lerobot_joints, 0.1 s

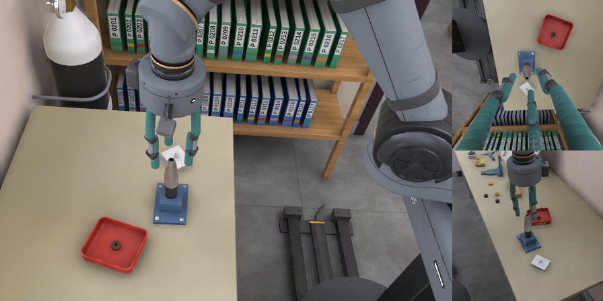R joints 7 13 29 108 -12 48 15, 553 -143 168, 1 0 -100, 75 66 1, 53. Torso joints 722. Camera 511 371 781, -7 -65 -76, -100 0 10
{"j1.pos": 7.4, "j2.pos": 12.8, "j3.pos": 29.4, "j4.pos": 108.4, "j5.pos": -12.3, "j6.pos": 48.3, "j7.pos": 15.4, "grip.pos": 42, "t1.pos": 721.8}

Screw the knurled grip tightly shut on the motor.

{"j1.pos": 7.0, "j2.pos": 13.4, "j3.pos": 21.6, "j4.pos": 111.3, "j5.pos": -12.6, "j6.pos": 48.8, "j7.pos": 15.2, "grip.pos": 42, "t1.pos": 721.8}
